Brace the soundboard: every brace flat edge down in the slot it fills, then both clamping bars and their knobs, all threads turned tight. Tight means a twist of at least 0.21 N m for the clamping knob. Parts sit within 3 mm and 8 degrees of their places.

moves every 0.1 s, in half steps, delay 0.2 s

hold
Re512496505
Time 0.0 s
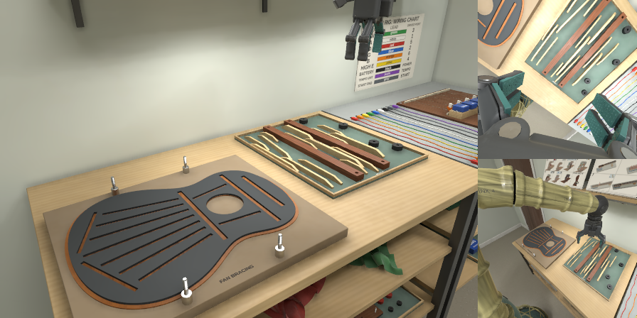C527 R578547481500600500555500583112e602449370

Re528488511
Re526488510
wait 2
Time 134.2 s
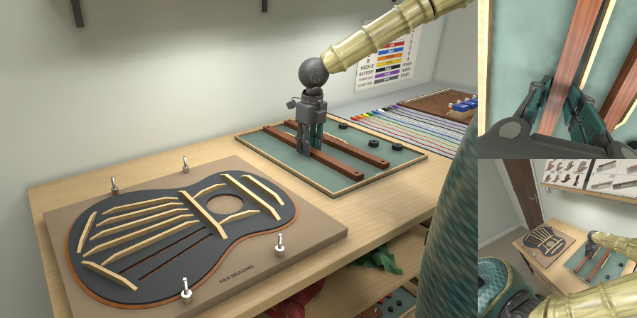C527 R553620505500600500585500553033e656502495

hold
hold
hold
hold
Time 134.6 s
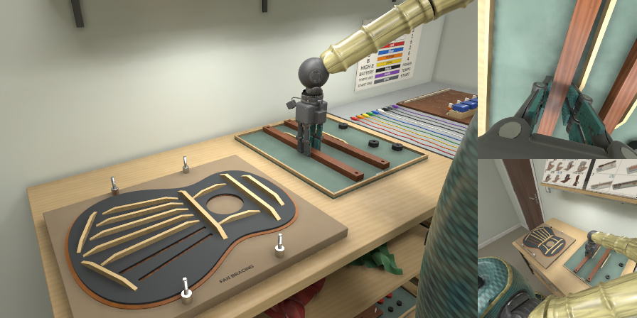C527 R553620505500600500585500553028e656502495

R495496497
R490494493
R487498491
R489502492
R493502496
hold
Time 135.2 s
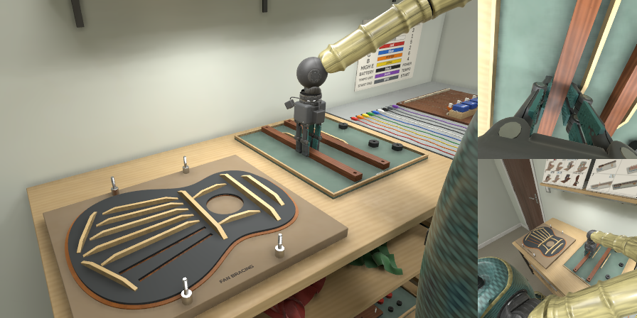C527 R551620504500600500585500553028e653501495

hold
R501498498500500500510
R499498497500500500506
R498500499
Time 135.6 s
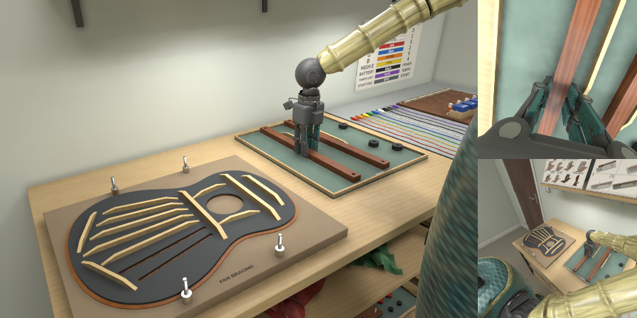C527 R550620504500600500585500553028e653501495

hold
R500500500
hold
hold
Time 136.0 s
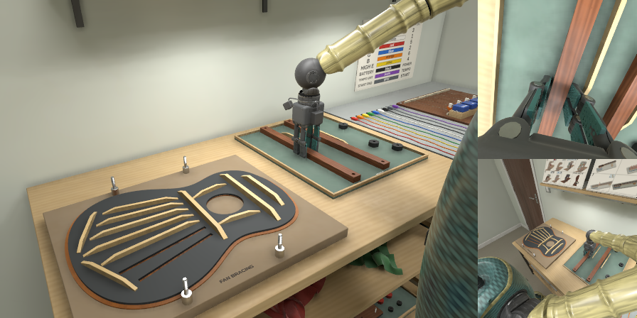C527 R550620504500600500585500553034e653501495

hold
R500474500
R500450500500500500482e521488491
R500438509e525488491
R500442525500498500500e520490492
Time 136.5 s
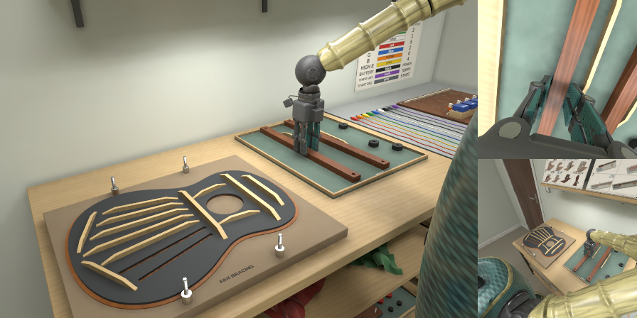C527 R550615504500600500585500553027e655499493

R500456552500496500500e514500499
R498472576500496500500e505512507
R500490586500496500500e498522512
R500506581500496500500e492526516
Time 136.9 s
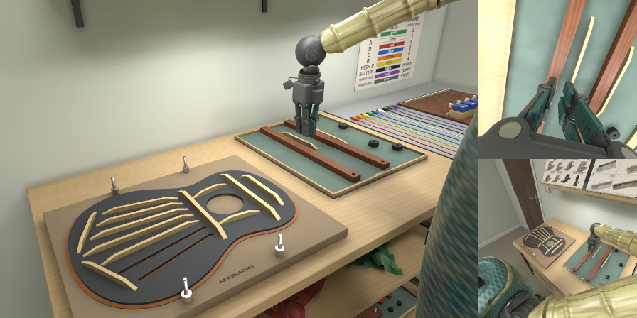C527 R550605514500600500584500555016e659499493

R498520558
R499524536
R500520518503498499500
R500512504
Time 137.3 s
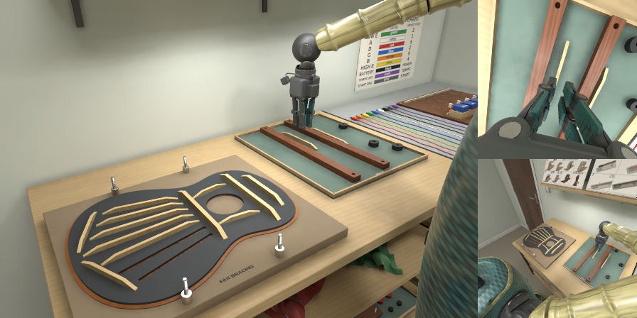C527 R550608528500600499583501556016e657504496

R498506499
hold
hold
hold
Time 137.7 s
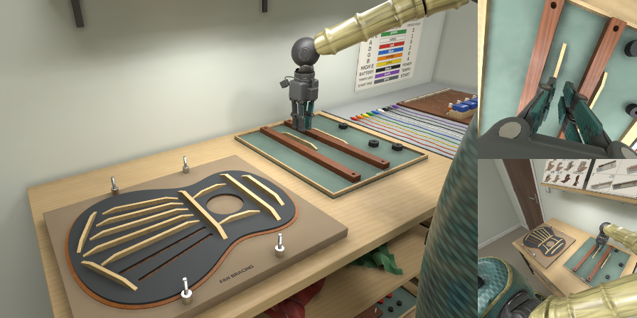C527 R550610529500600500582500557016e656505497

R492520494
R486540488
R489540492e484516509
R496526498
R501516498
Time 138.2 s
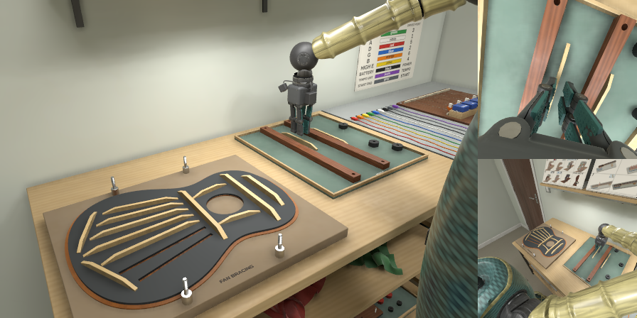C527 R548615528500600500582500557016e653506498

R501512498
hold
R500502500
R498500499500500500484
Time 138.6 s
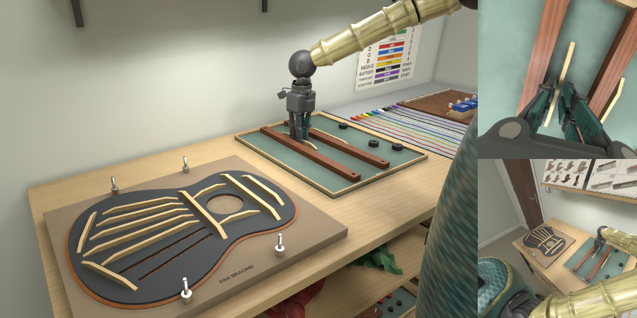C527 R548619528500600500582500557016e652508498

hold
hold
hold
hold
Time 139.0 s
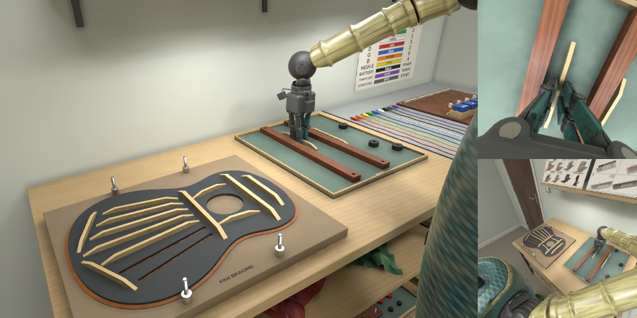C527 R548619528500600500582500557007e652508499

hold
R500476500
R499452497
R492438482500494500500e511478488
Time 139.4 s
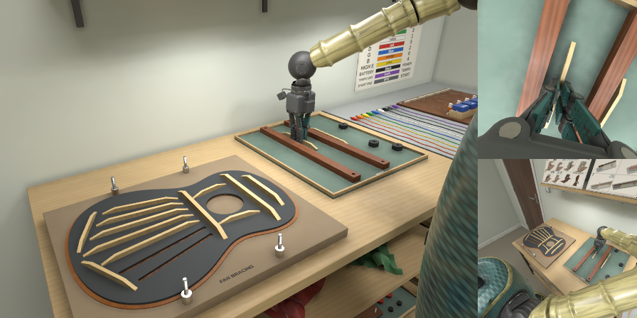C527 R548618528500600500582500557006e652507498

R481440463500488500500e504480488
R467454439500478500500e488476489
R455468419498470499500e472476489
R448482406498466499500e462480491
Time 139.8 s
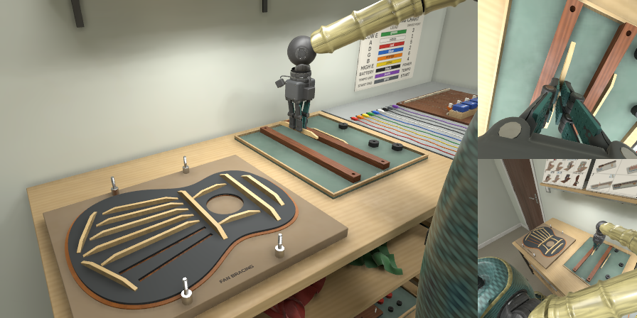C527 R545606522500600500578500562006e654503496

R447490404500466500500e459484492
R449496405500466500500e454486493
R450500403498466499500e449488493
R448502402497466501500e446490491
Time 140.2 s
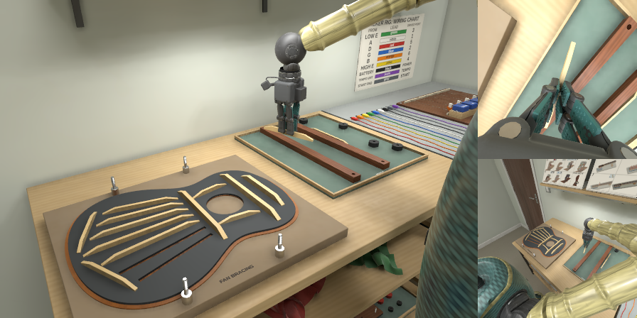C527 R533603499500600501557499582006e643497493

R447500404499466502500e444490491
R449498405499466502500e439492490
R449500405498466499500e436494489
R447502404498466499500e432496487
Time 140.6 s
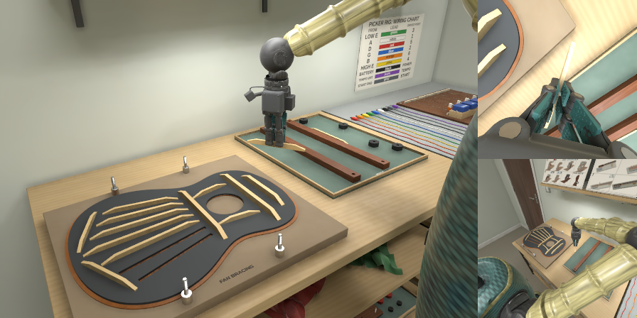C527 R521603478500600501534499594006e630495491

R447500404499466502500e432496482
R449498405499466502500e431496481
R449498405499466502500e429498480
R447500404499466502500e426500477
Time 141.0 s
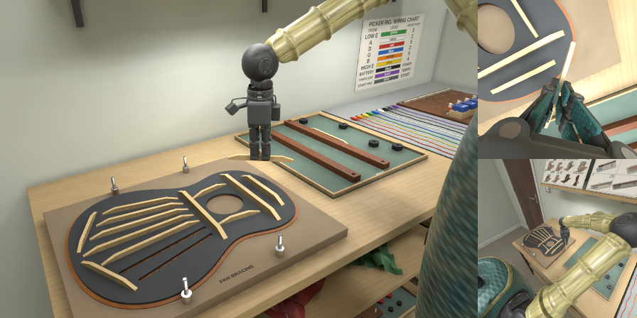C527 R510603457500600501508499600006e614493487

R447502404498466499500e424504473
R449500405498466499500e425506471
R449500405499466502500e426506469
R449500405499466502500e425508467
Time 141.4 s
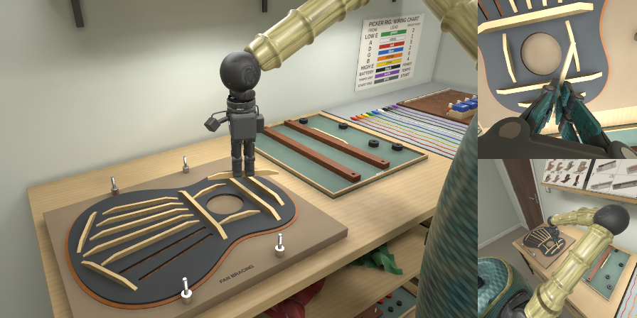C527 R498603436501600500482500598006e597493480

R449500405499466502500e424510464
R447500404499466502500e423512461
R449500405500466500500e422516459
R448502406500466500500e424518455
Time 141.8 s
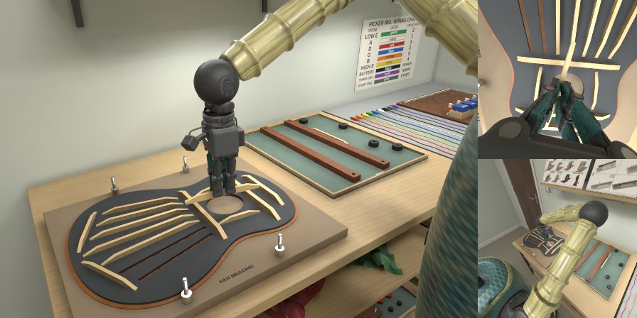C527 R487603414500600500457500590006e580495472

R449504405499466502500e426520452
R449510405499466502500e426524452
R452516411499468502500e431526452
R463524433499478502500e446524462
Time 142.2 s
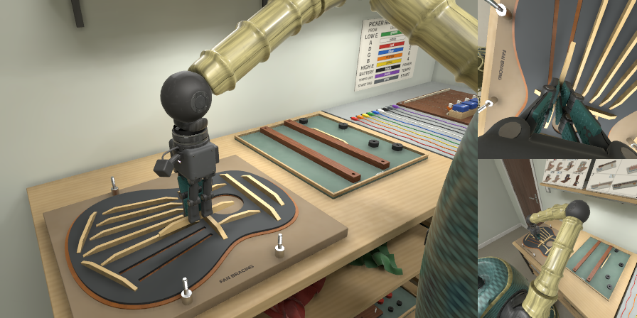C527 R475604393500600501435500576006e563500461

R477528458499488502500
R488520480
R498514492
hold
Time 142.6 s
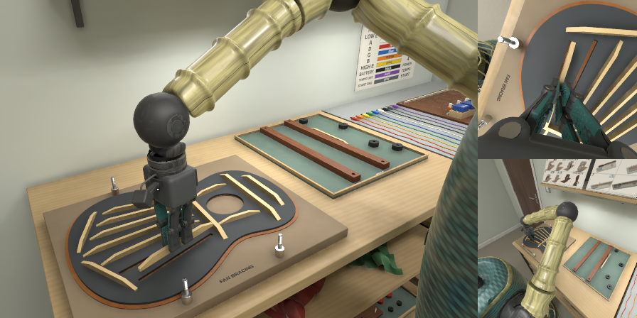C527 R470609383500600500427500568006e553504455

hold
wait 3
R501500503
hold
hold
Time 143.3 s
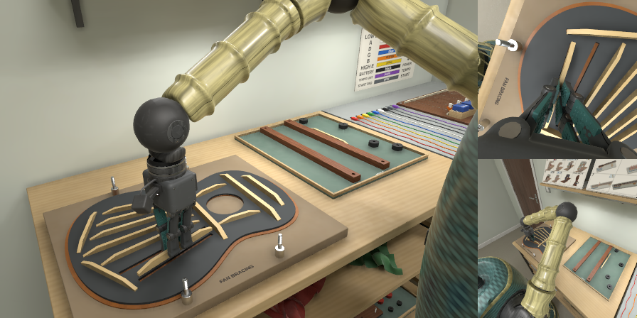C527 R470610383500600500427500568006e553504455

hold
R500508500
R500516500
R501516498
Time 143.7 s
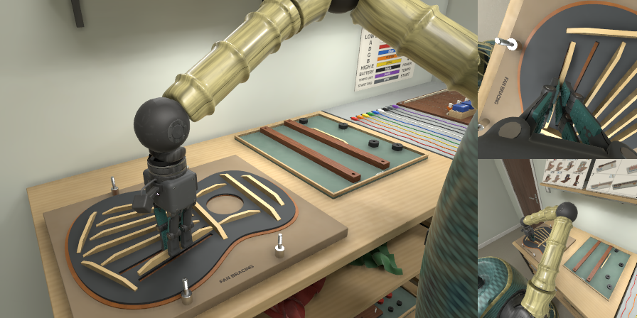C527 R470610383500600500427500568006e553504455

R501510498
R500508500
R500508500
hold
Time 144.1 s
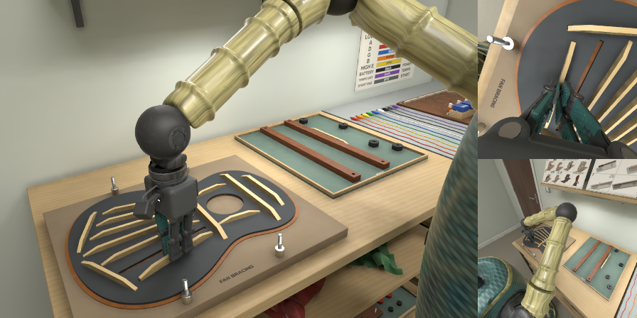C527 R470613383500600500427500568006e552505454

hold
R500500500
hold
R500500500500500500510
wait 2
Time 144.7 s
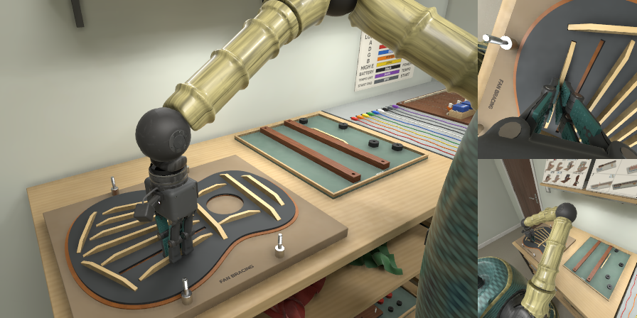C527 R470614383500600500427500568006e552505454

hold
hold
hold
R500482500e505496503
R504464502500502500526e512490507
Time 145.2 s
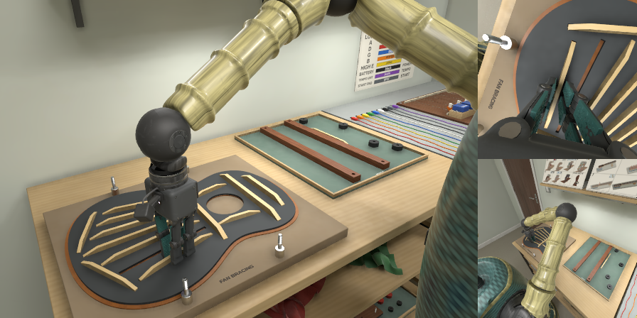C527 R470614383500600500427500568016e552505454

R519460519500508500500
R537464540501516498500
R557474560500524500500e564466541
R569486571500530500500e577470550
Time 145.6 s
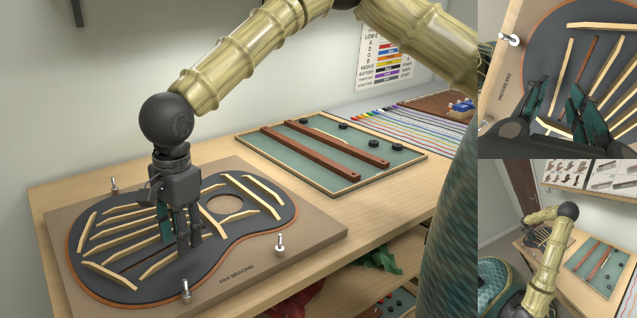C527 R474606387500600500431500573042e559500458

R576494579498534499500e582472550
R574496578499534497500e584472547
R574498578501534498500e584476542
R576500579501534498500e587478542
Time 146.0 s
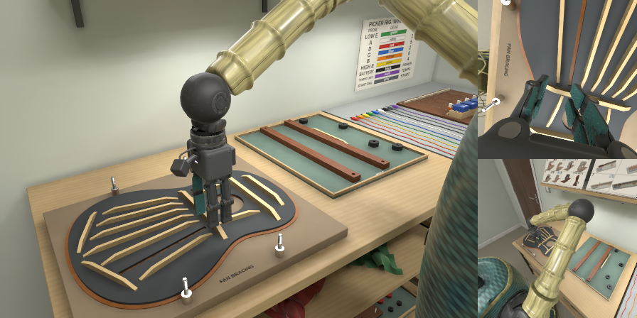C527 R490604404499600500451500587042e576494469

R576498579501534498500e588480538
R576498579501534498500e590482535
R575500576501534498500e591486533
R575500576501534498500e593488529
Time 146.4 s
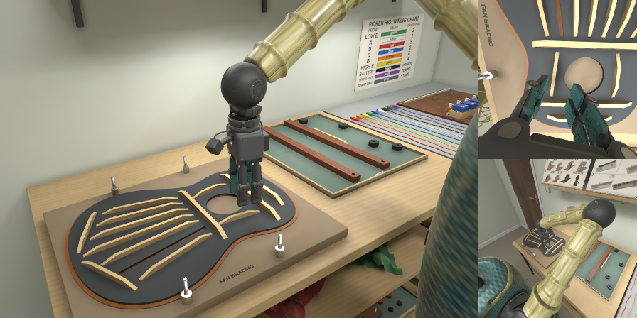C527 R506604421499600500475500597042e597490477

R574500578501534498500e594492527
R574500578501534498500e596494524
R574498578501534498500e598496520
R576500579501534498500e599500519
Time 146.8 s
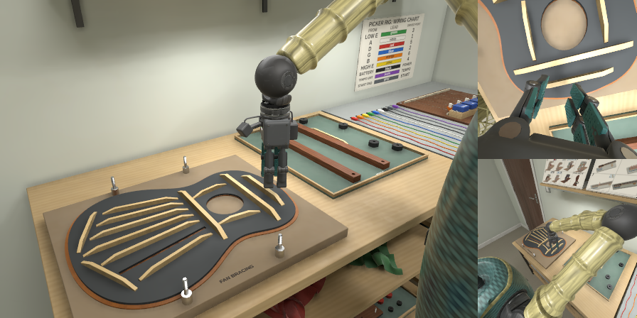C527 R523604438500600500501500600042e618488484

R573498580501534498500e601504515
R574500578501534498500e600508512
R574500578501534498500e600510508
R573498580503534499500e599512505
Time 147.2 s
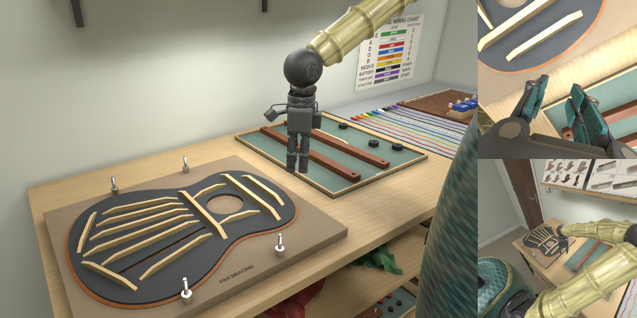C527 R540604455500600499527501596042e641490488

R575498581503534499500e598518503
R576500579501534498500e598520500
R574500578501534498500e595524496
R573498580501534498500e591526494
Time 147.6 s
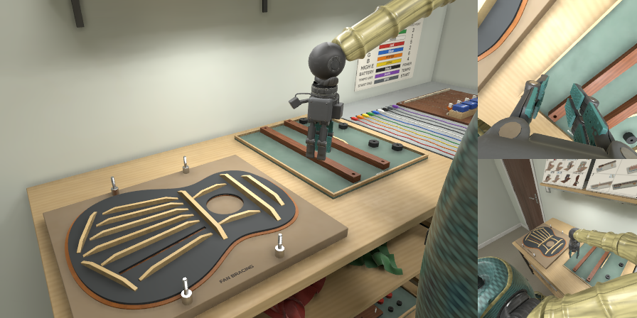C527 R556604473499600499551501586042e664494489

R575498581501534498500e589530491
R576502579502534496500e584532491
R574506578502534496500e578536489
R569510575501532498500e571536490
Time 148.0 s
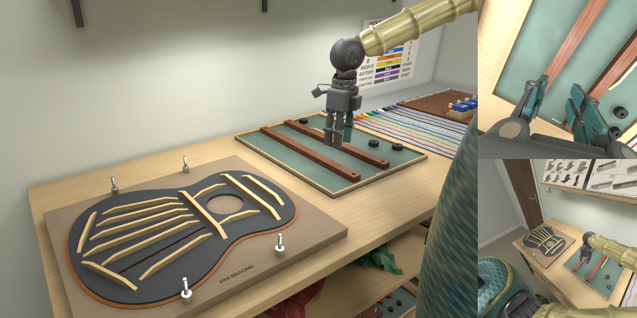C527 R573604490499600499571501570042e685502487

R555516559503524499500e551532493
R536518542504514497500e529522497
R517516523502506496500
R506510510
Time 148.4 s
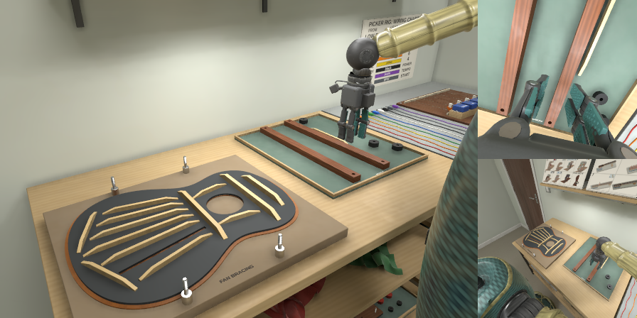C527 R585608503499600499583501556042e698510486

hold
R500500500
hold
hold
hold
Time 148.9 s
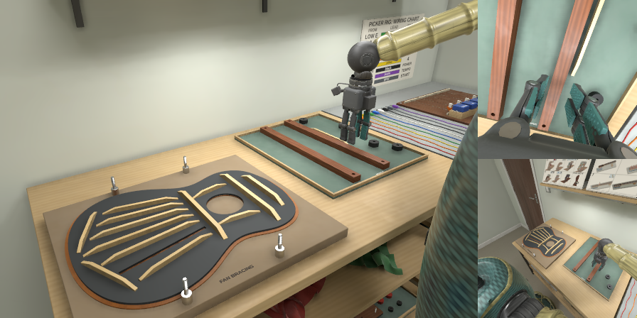C527 R586609504500600500583500555042e698510486

hold
R498498499
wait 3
R498520499
R499540497
R499544497
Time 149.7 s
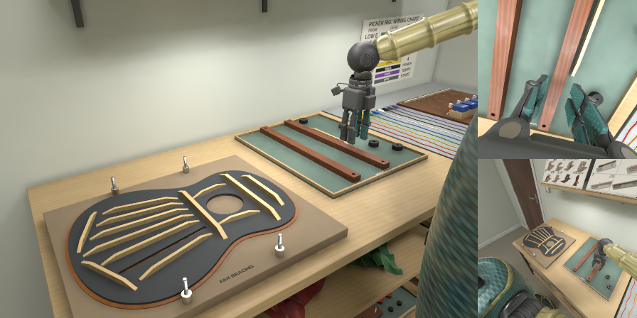C527 R586610504500600500583500555042e697510486

R500534500e494514511
R500522500
R501514498
R499506497
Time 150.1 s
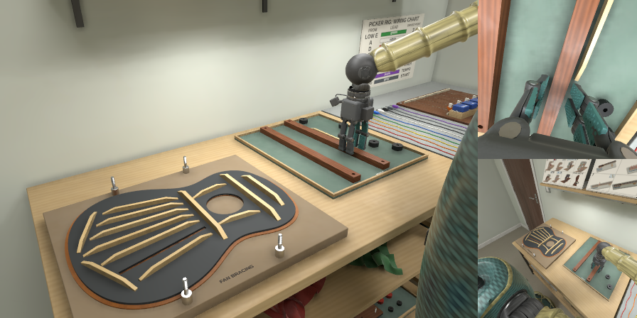C527 R586619504500600500583500555042e695512489

R498502499
hold
R500500500500500500460
R501500498500500500460
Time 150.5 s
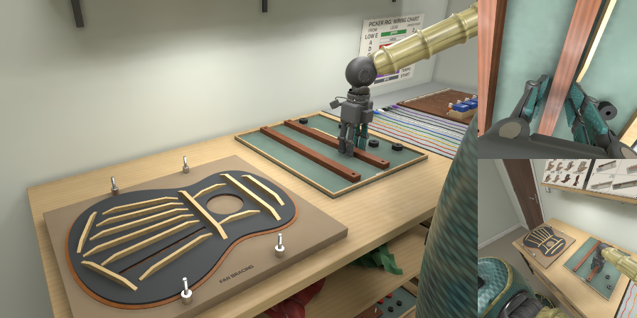C527 R586620504500600500583500555042e694512489

R501498498500500500460
R498498499500500500471
hold
hold
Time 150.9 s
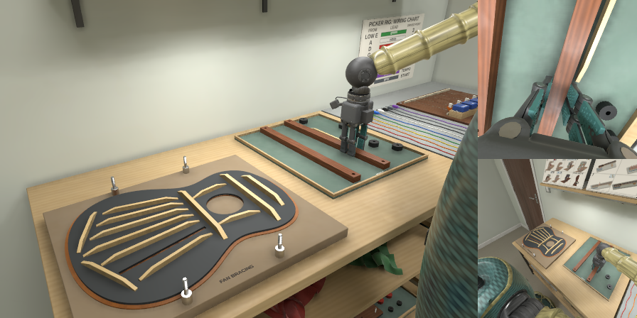C527 R586620504500600500583500555028e694512489

hold
R496496495
R490494493
R487498491
R489502492
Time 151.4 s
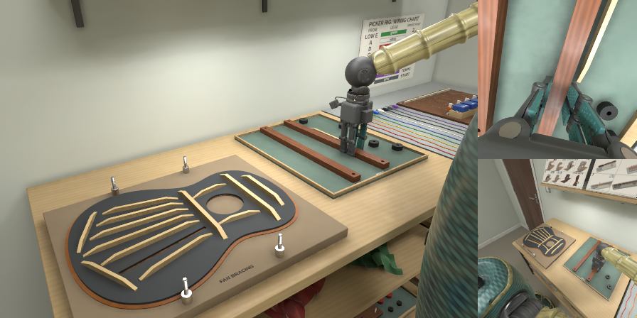C527 R585620503500600499583500555028e693511489

R494502494
hold
hold
R498500499500500500510
R498500499500500500506
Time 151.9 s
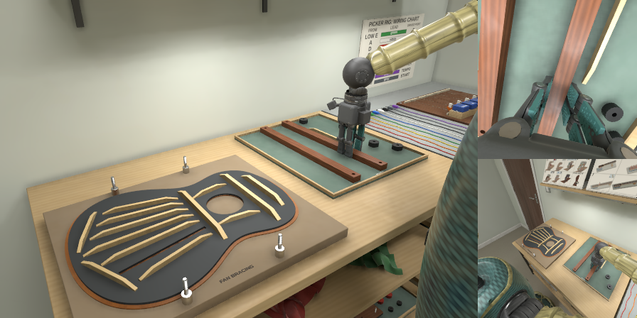C527 R584620502500600500583500555028e691510489

hold
hold
hold
hold
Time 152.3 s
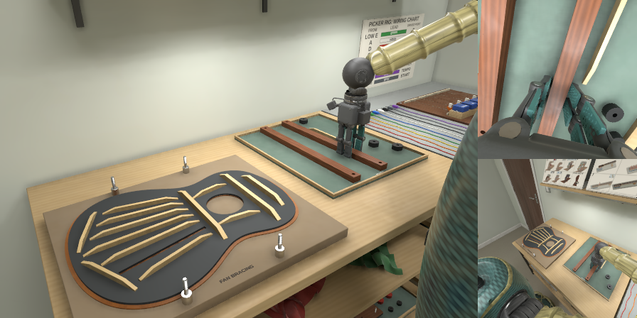C527 R583620502500600500583500555034e691510490

R500474500
R499450502500500500482e517492489
R498436512e516490488
R493438535e505488491
R485454567e488490501
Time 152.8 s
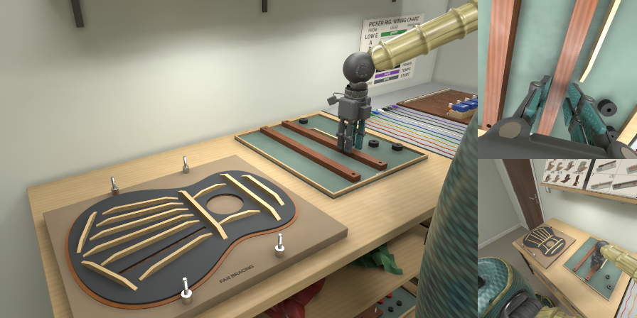C527 R583615502500600500583500555034e693509488

R479474591e469494511
R478494606e458498519
R479506604502502501500e455504521
R483518579e463508519
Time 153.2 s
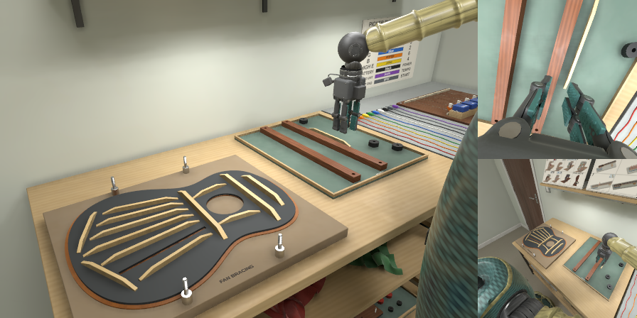C527 R580604519500600499583500555016e688508489

R490526553e474510515
R495522527e485508510
R498516508e495504504
Re499502502
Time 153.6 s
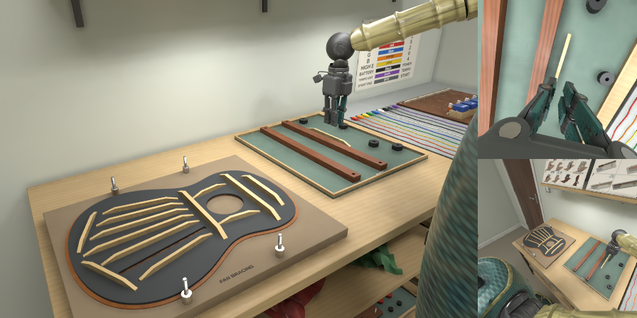C527 R577609535500600499584501554016e682509493

hold
hold
hold
R489520494
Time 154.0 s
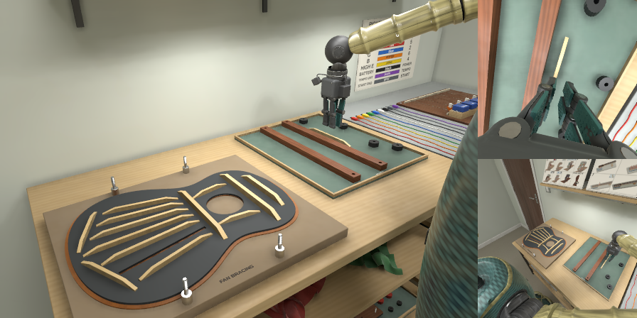C527 R577610535500600500584500555016e681510493

R482538491
R488538493
R497524496e494510506
R501516498e500510504
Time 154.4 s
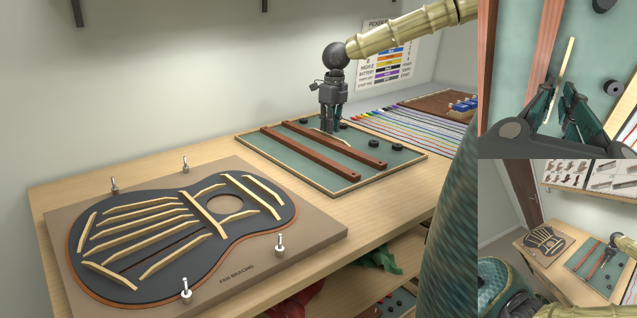C527 R574616534500600500584500555016e678510495

R498514499e498506504
Re499502502
hold
R501498498
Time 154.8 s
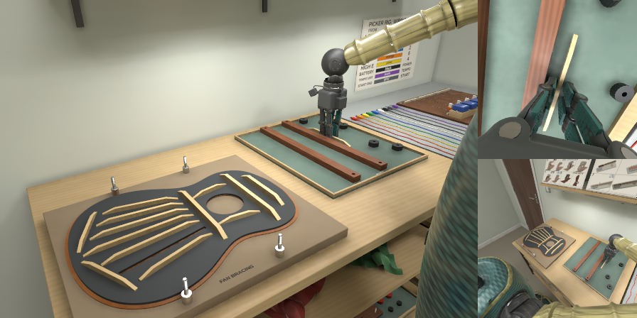C527 R574619534500600500584500554016e677512496

R501500498501500498484
hold
R498498499500500500500
hold
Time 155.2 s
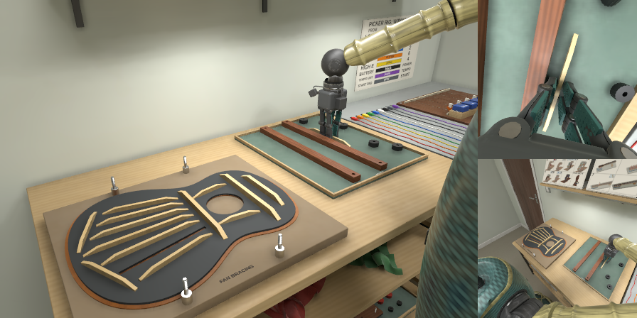C527 R575619534500600500584500554006e677511496

hold
hold
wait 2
R500476500
R497452496
